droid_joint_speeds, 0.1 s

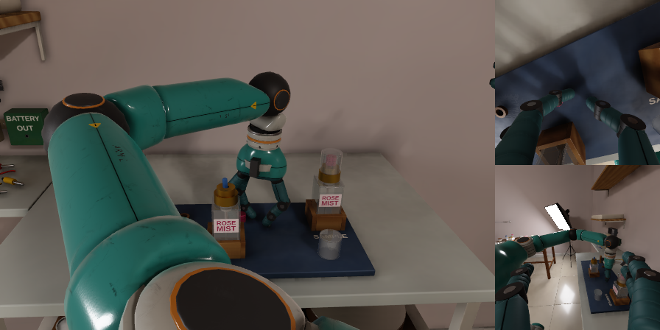R joints 79 38 13 106 117 -86 66, 456 -84 322, -14 99 -7, 99 14 2, 126, tips 0 -75 146, 12 74 147, -12 74 147. L joints 114 70 -76 88 -86 91 -60, 586 260 30, 1 5 -100, -24 -97 -5, 32, tips 0 22 146, 12 -12 147, -12 -43 147. Torso joints 331. Base. Camera -45 196 430, 90 12 -42, 14 -99 2

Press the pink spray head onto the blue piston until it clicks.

[0.00, 0.00, 0.00, 0.00, 0.00, 0.00, 0.00, 0.00, 0.000, 0.000, 0.000, 0.000, 0.000, 0.000, 0.000, 0.000, 0.000, 0.00, 0.00, 0.00, 0.00, 0.00, 0.00, 0.00, 0.80, 0.000, -0.014, 0.000, 0.000, 0.017, 0.001, 0.000, 0.000, 0.000, 0.000, 0.000, 0.000, 0.00]
